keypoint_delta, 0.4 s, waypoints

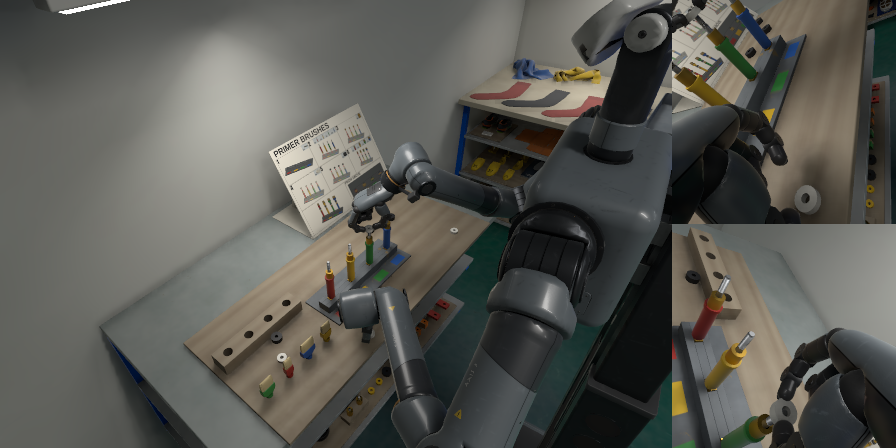R 44 716 862, -1 100 0, -100 -1 2, 7, tips 17 29 107, 25 61 109, 6 44 66, -13 42 58. L 26 838 647, 1 100 1, -3 1 -100, 24, tips 17 -19 107, 26 -74 109, 6 -44 75, -13 -40 67. Camera 875, -4 63 78, 100 6 0

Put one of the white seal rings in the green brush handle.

R500525500505499500496499500t500498500i500501500m500500501r500500500 L504522497500501503500501494t500498500i500504499m500501498r500500499
